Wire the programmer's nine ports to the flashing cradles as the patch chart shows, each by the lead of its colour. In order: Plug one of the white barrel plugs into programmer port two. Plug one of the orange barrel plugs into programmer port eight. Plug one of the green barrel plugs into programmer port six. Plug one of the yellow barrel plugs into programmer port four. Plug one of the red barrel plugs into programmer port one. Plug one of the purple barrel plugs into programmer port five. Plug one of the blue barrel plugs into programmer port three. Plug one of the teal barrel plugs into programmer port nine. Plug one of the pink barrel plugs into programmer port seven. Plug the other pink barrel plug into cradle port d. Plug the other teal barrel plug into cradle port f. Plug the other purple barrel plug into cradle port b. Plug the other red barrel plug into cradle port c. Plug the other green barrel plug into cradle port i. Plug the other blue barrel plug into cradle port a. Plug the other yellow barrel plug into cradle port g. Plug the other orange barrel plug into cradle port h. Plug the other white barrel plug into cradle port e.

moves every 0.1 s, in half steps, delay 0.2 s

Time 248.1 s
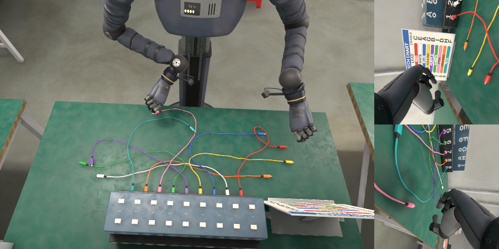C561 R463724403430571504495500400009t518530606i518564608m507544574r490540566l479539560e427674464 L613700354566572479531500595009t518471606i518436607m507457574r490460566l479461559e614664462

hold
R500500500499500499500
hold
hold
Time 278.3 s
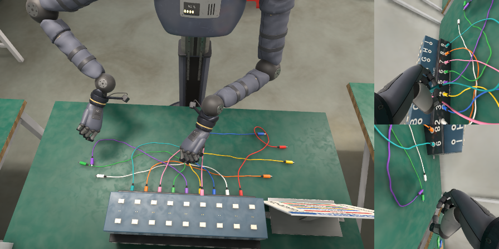C561 R403717363432572486521501402010t517529606i518565608m507543574r490540566l479539560e380635439 L509712332518587455581513557001t516464606i518443607m507455563r490456556l478458551e582681416

L518520516512466510500e497502508
L516520515511466509500e495502507
L516522512511466509500e490504512
L516524512512466510500t503489494i502509495e493502507
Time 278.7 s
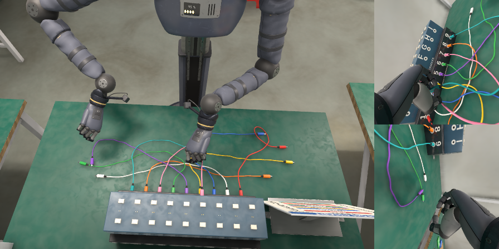C561 R403717363432572486521501402010t517529606i518565608m507543574r490540566l479539560e380635439 L513716335521593468563513577001t516465606i519443607m507455563r490456556l478458551e582682418

L516524512512466510500e493502507
L516524512512466510500e490502507
L515526513512466510500e493502501
L514528512512466510500e491502502
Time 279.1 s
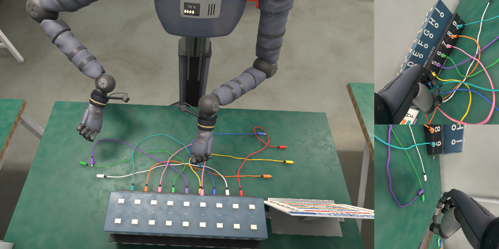C561 R403717363432572486521501402010t517529606i518565608m507543574r490540566l479539560e380635439 L517722339520596482540509591001t517464606i519443607m507455563r490456556l478458551e580683420

L515530511512466510500e484504509
L514534512512466510500e491502502
L514538512511468509500e494500500
L515548511510472507500e491502505
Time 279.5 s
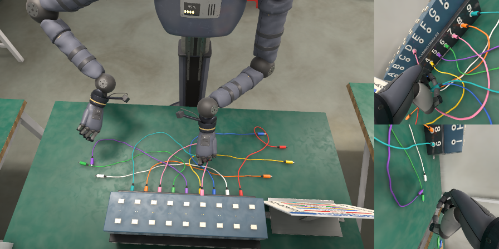C561 R403717363432572486521501402010t517529606i518565608m507543574r490540566l479539560e380635439 L520728342514599495515503599001t517464606i519443607m507455563r490456556l478458551e578683421

L512556510508478506500e490502512
L510550507504488504500
L504538504
L501526501
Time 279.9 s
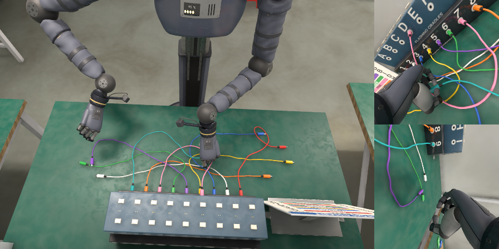C561 R403717363432572486521501402010t517529606i518565608m507543574r490540566l479539560e380635439 L522739344509600504496496600001t518464606i519443608m507455563r490456556l478458551e576684422

L501518501
hold
hold
L500500500
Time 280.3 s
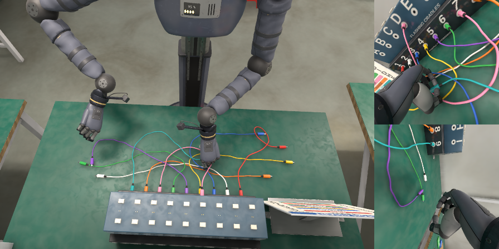C561 R403717363432572486521501402010t517529606i518565608m507543574r490540566l479539560e380635439 L523744345508600504496496600001t518464606i519443608m507455563r490456556l478458551e576684423

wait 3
Lt501493497i501506496m500501503r500501502l500501501
Lt500500499i499499499m500502507r500502506l501502506
Lt500506502i499494500m500501507l501502505
Lt500507502i499493500m500501508l501501507
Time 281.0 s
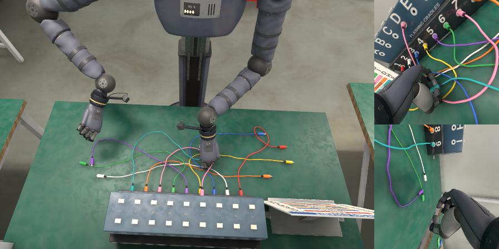C561 R403717363432572486521501402010t517529606i518565608m507543574r490540566l479539560e380635439 L523744345509600504496496600001t518464606i519443608m507455563r490457556l478459551e576684423

Lt500507503i499494501r500500502
Lt500502499r500500502l500501502
Lt500501499i500499500r500500502l500500501
Li500501500r500500502
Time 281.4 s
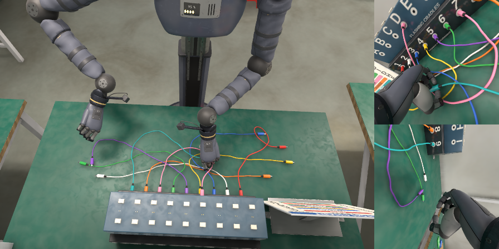C561 R403717363432572486521501402010t517529606i518565608m507543574r490540566l479539560e380635439 L523744345509600504496496600009t517471607i518436608m507457573r490458562l479461558e576684423

Lt500500499
L500498500r500501501
L501480499r500501501
L503462500500500497500t500500501
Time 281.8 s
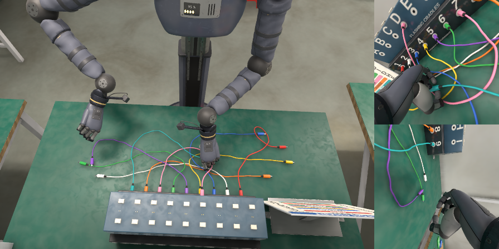C561 R403717363432572486521501402010t517529606i518565608m507543574r490540566l479539560e380635439 L523744345509600504496496600010t517471606i517435608m507457574r490458564l479461559e576684423

L503462500499500487500r500501501
L503472500500500476500
L501476499500500467500
L503478500500500465500
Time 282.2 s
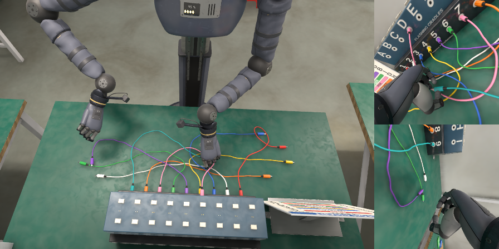C561 R403717363432572486521501402010t517529606i518565608m507543574r490540566l479539560e380635439 L523738345512599504496497600010t517471607i517436608m507457574r490460565l479461559e576684423

L504480502500502462500
L506480500500502462500
L506480500500500462500
L506480500499500463500
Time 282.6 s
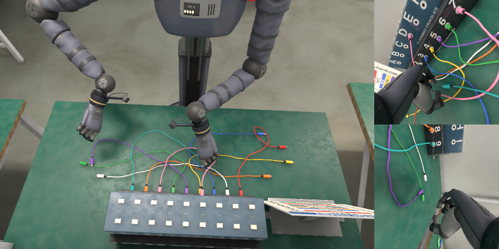C561 R403717363432572486521501402010t517529606i518565608m507543574r490540566l479539560e380635439 L525733345537593504495498600010t517471607i517436608m507457574r490460566l479461559e569683419

L506480500499500466500e478494474
L506482500500500470500
L507486499501500477500
L506490500501500486500
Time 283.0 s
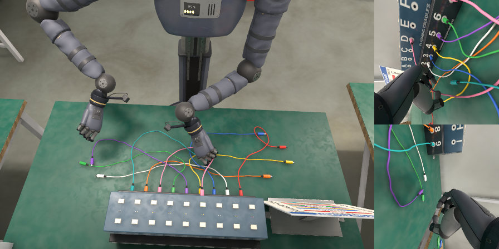C561 R403717363432572486521501402010t517529606i518565608m507543574r490540566l479539560e380635439 L527728345560580503495500600010t517471607i517436608m507457574r490460566l479461559e563682414

hold
L500498500500500497500
L500500500
hold
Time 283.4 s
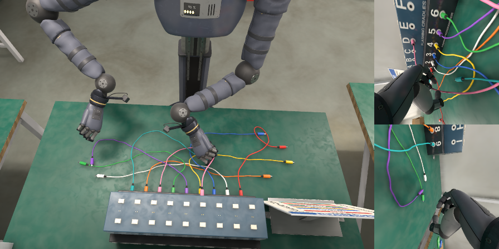C561 R403717363432572486521501402010t517529606i518565608m507543574r490540566l479539560e380635439 L529726345569572503495500600010t517471607i517436608m507457574r490460566l479461559e561681411

L500502500500502500500
L496506501500508500500
L494510503500512500500
L491514502501516501500
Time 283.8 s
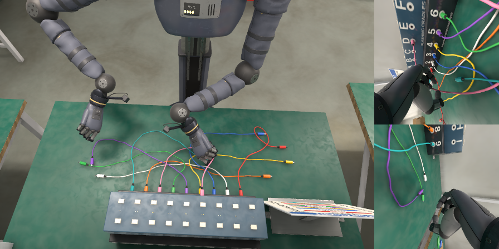C561 R403717363432572486521501402010t517529606i518565608m507543574r490540566l479539560e380635439 L528726345570571503496500600010t517471607i517436608m507457574r490460566l479461559e561681411

L490516501501522501500
L489520502499528501500
L489524502499534501500
L489526502500538500500
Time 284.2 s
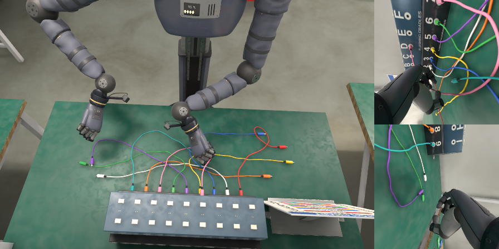C561 R403717363432572486521501402010t517529606i518565608m507543574r490540566l479539560e380635439 L527729345570572495508499600010t517471607i517436608m507457574r490460566l479461559e564682412

L490528501501538501500
L493534501501538501500
L496538501499534501500
L496538501499520501500
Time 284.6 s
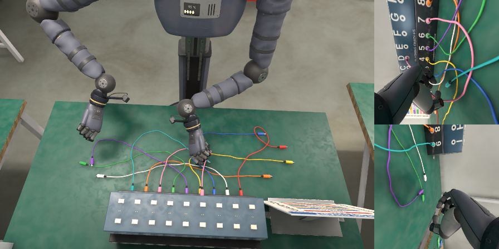C561 R403717363432572486521501402010t517529606i518565608m507543574r490540566l479539560e380635439 L524734344566572477534500594010t517471607i517436608m507457574r490460566l479461559e571682414

L499534501
L497524500
L500516500
L500508500
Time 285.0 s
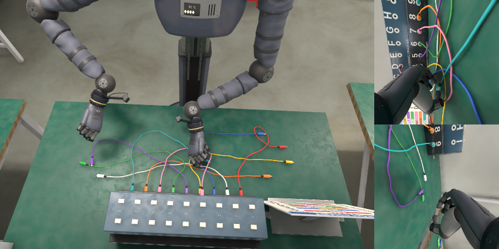C561 R403717363432572486521501402010t517529606i518565608m507543574r490540566l479539560e380635439 L523742344561572466548500588010t517471607i517436608m507457574r490460566l479461559e575682414

hold
Lt501500500
hold
hold
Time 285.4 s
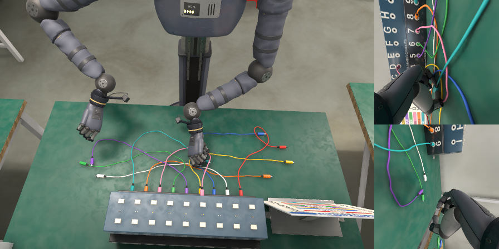C561 R403717363432572486521501402010t517529606i518565608m507543574r490540566l479539560e380635439 L523744344560572466548501588009t517471606i518436608m507457574r490460566l479461559e575682414

L501506501t501496500i501504500
L501510501t501495500i501505500
L501514501
L503516503i501505500
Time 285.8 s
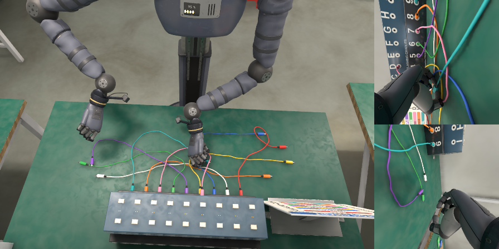C561 R403717363432572486521501402010t517529606i518565608m507543574r490540566l479539560e380635439 L522744344560572466548501588009t517471606i518436608m507457574r490460566l479461559e575682414

Li501505500
L504518504t501498500
Lt501497500i501505500
Lt501497500i501505500
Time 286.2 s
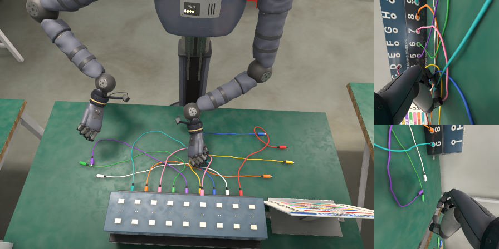C561 R403717364432572486521501402010t517529606i518565608m507543574r490540566l479539560e380635439 L522744343560572465548502588004t516467606i518438608m507457574r490460566l479461559e574682414

L504520507t501497500
Lt501501500i500501500
Lt502493496i502508496m500499499r500499499l500500499
Lt503485491i503516491m500500497r500500497l500500497
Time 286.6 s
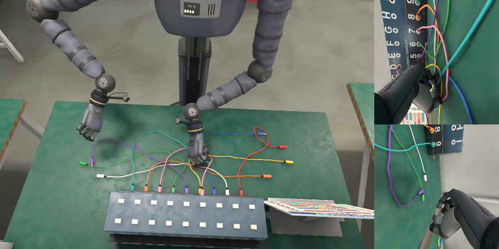C561 R403717364432572486521501402010t517529606i518565608m507543574r490540566l479539560e380635439 L522744343560572465548502587002t516465607i518440608m507457574r490460566l479461559e574682414

L504518507t504479487i505521487l501500497
Lm500500497r500500497
Lm500500497r500500497l501499498
Lm500500497l501500498
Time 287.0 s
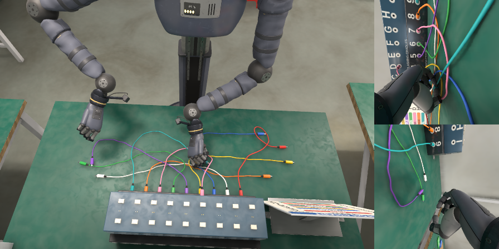C561 R403717363432572486521501402010t517529606i518565608m507543574r490540566l479539560e380635439 L522744343560572465548502588001t517464605i519440607m507457571r490460564l479461557e574682414

Lm500500497r500500497l500500498
L500502500500500500500m500500497l500500498
L503506503501500499500m500500497r500499497l500500498
L504510507503500497500
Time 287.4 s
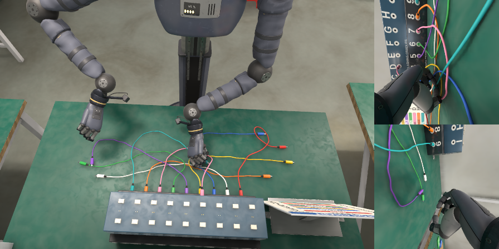C561 R403717364432572486521501402010t517529606i518565608m507543574r490540566l479539560e380635439 L522744343560572465548502587000t516464606i518440607m507457568r490460561l479460555e574682414

L504506507504500496500t504479486i505521486m500499498r500499498l500499498
L504498507
L503482503501502499500
L500464497500506500500m500499499r499499499l500499499
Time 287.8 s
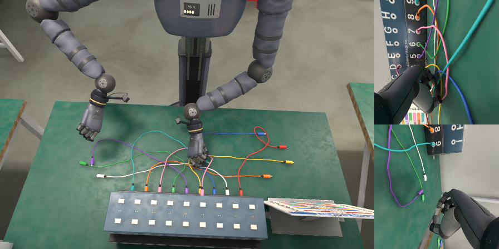C561 R403717363432572486521501402010t517529606i518565608m507543574r490540566l479539560e380635439 L522744343560572466549501587001t517464606i518440607m507456564r490459558l479460552e574682414

L496448496500516500500t503482489i504518489m500499498
L492436494500526500500t502486492i503514492r500499498l500499499
L489432491501534499500t501490494i502511495r500499498l500499499
L486432488501536499500e551482470
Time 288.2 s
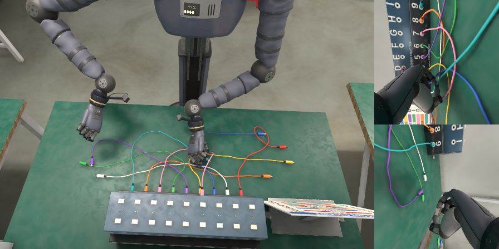C561 R403717363432572486521501402010t517529606i518565608m507543574r490540566l479539560e380635439 L522737343558572463554500584001t518464607i518441608m507455563r490458557l478459551e579682414

L482438486500538500500t501487492i502513493r500499500
L478442482500538500500t502485491i503515491
L474446480503538500500i503514491
L470450479503538500500i503515491
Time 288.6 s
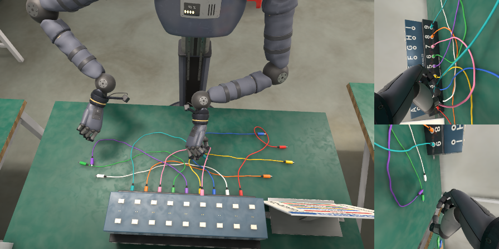C561 R403717363432572486521501402010t517529606i518565608m507543574r490540566l479539560e380635439 L518723341547572449574500567002t518465607i518441608m507455562r490458555l478458550e589678409

L466454477500538500500t502483489i503517489m500500501
L463458474500538500500t502481488i503518488
L459464470501538501500t502478486i503520486l500500501
L456470464501538501500t503477484i504521485
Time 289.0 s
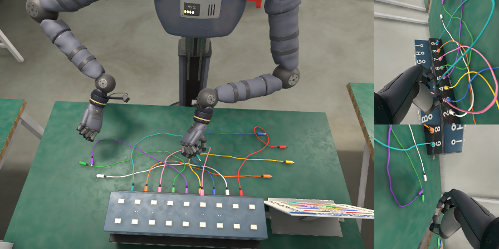C561 R403717363432572486521501402010t517529606i518565608m507543574r490540566l479539560e380635439 L511712336531572438590499544002t518465607i520442608m507455562r490457555l478458550e594673399

L454476458501538501500
L450482454501538501500e490446427
L451490453503536500500e483444429
L458496451503530500500e479450438
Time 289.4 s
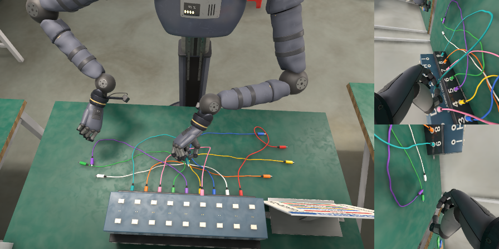C561 R403717363432572486521501402010t517529606i518565608m507543574r490540566l479539560e380635439 L501705328512573432599499517002t518465607i519442608m507455563r490457556l478458551e595665387

L466502458501518501500
L477502466
L487502482500502500500t503479486i504520487
Lt502483489i503516490m500500499l501500499
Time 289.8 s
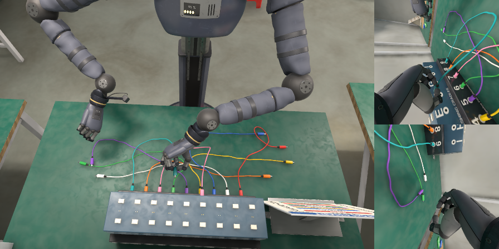C561 R403717363432572486521501402010t517529606i518565608m507543574r490540566l479539560e380635439 L491704318498573432600499496002t518465607i519442608m507455563r490457556l478458551e590655374

Lt501488493i502512493m500500498r499499499
Lt501489494i502510494m500500499
L501502499499500501500
L502514496496500501500t501489493m500500501
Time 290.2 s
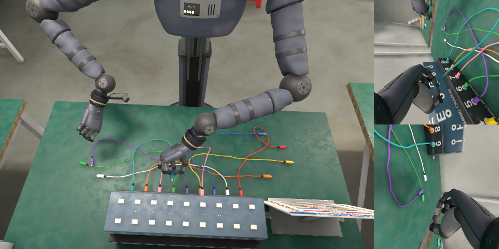C561 R403717363432572486521501402010t517529606i518565608m507543574r490540566l479539560e380635439 L490704315498573432600499495002t518465607i518442608m507455562r490457555l478458550e588654373

L502526493494502503500
L500528492493502501500
L502526487491502502500t501489494r500500501l500501501
L499522484491502502500
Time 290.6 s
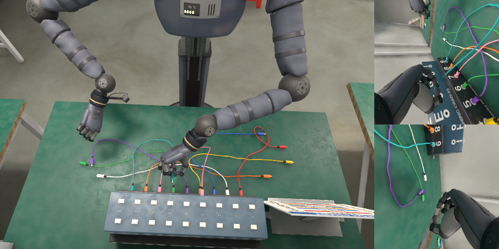C561 R403717363432572486521501402010t517529606i518565608m507543574r490540566l479539560e380635439 L490707314496572430600500494002t518465607i519442608m507455562r489456555l478458550e588656374

L501520483
L499512482497500500500
L499506482
L499502484
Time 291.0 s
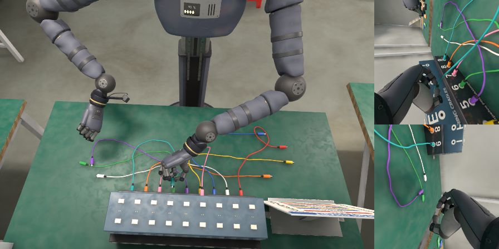C561 R403717363432572486521501402010t517529606i518565608m507543574r490540566l479539560e380635439 L490712311495568427600500493002t518465607i519442608m507455562r490457556l478458551e586659376

L499500487
L500500489
L500500489
L499498490
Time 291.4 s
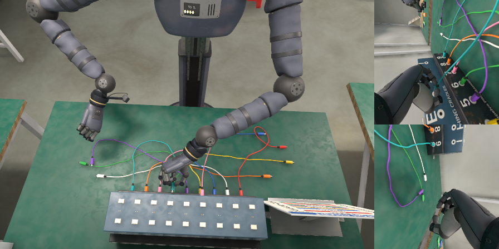C561 R403717363432572486521501402010t517529606i518565608m507543574r490540566l479539560e380635439 L490712308495567426600500493002t518465607i519442608m507455562r490457556l478458551e585658374

L500498492
L502498493
L502498493
L500498492
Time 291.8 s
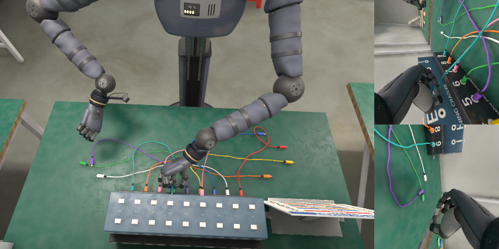C561 R403717363432572486521501402010t517529606i518565608m507543574r490540566l479539560e380635439 L490712305495567426600500493002t518465607i519442608m507455562r490457556l478458551e584656373

Lt502487493i502512493
L502498493t502484491i502515491
Lt502483489i502516489
Lt502481488i501518487
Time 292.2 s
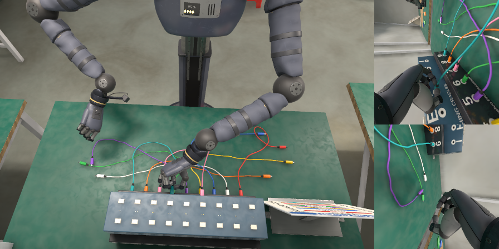C561 R403717363432572486521501402010t517529606i518565608m507543574r490540566l479539560e380635439 L490712305495568426600500493002t518465607i520442608m507455562r490457556l478458551e583656372

Lt503479487i503520486
Lt503478485i504521485
L503500494
hold
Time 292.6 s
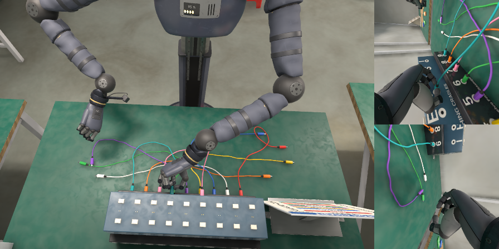C561 R403717363432572486521501402010t517529606i518565608m507543574r490540566l479539560e380635439 L489712305495568427600500493002t519465607i518442608m507455562r490457556l478458551e583656372

L505500493
L505500490
L503500489
L505500487
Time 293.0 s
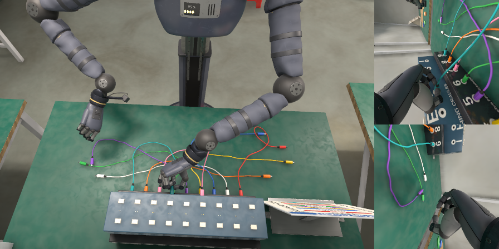C561 R403717363432572486521501402010t517529606i518565608m507543574r490540566l479539560e380635439 L489712305495568426600500493002t519465607i519442608m507455562r490457556l478458551e583656372

L505500485
L505500485
L505500485
L505500482
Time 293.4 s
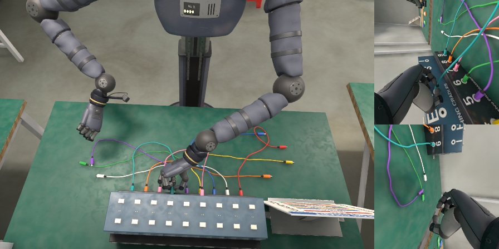C561 R403717364432572486521501402010t517529606i518565608m507543574r490540566l479539560e380635439 L489712304495568426600500493002t519465607i519442608m507455562r490457556l478458551e583655372

hold
L505502479
L505502479
hold
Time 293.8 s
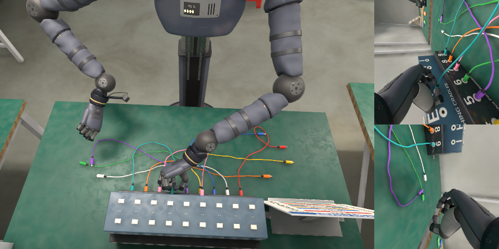C561 R403716364432572485521500402010t517529606i518565608m507543574r490540566l479539560e380635439 L489712304495568427600500493002t520465607i519442608m507455562r490457556l478458551e583655371

L505500479
hold
L505500493
L504500499
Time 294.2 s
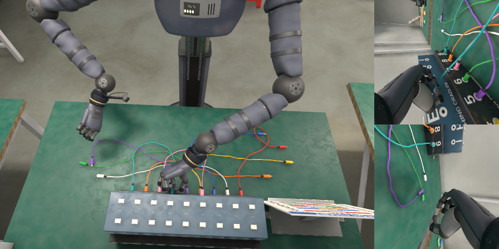C561 R403717364432572486521501402010t517529606i518565608m507543574r490540566l479539560e380635439 L489712302495568427600500493002t521465607i519442608m507455562r490457556l478458551e582654371

hold
L504500499
hold
hold
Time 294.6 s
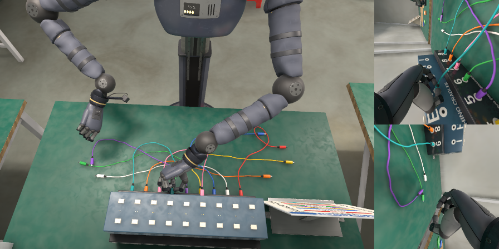C561 R403717363432572486521501402010t517529606i518565608m507543574r490540566l479539560e380635439 L489712302495567426600500493002t520465607i519442608m507455562r490457556l478458551e582655371

L503500500t499488493i502511494
L503500503t501500500i500501500
Lt500502500i500499500
Lt501503500i500497500
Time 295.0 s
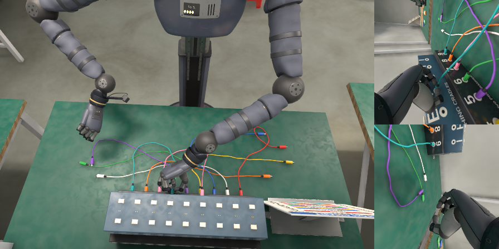C561 R403717363432572486521501402010t517529606i518565608m507543574r490540566l479539560e380635439 L489712303495567426600500493002t520465607i519442608m507455562r490457556l478458551e582655371

Lt500504501i500496500
L500500503t499504500i499495500m500501503r500501502l500500501
R502502496500494500500 L500492506t498503499i499496499m500501506r500502506l501503503
R500504492500486500500 L502482511t498502499r500501504l501501504
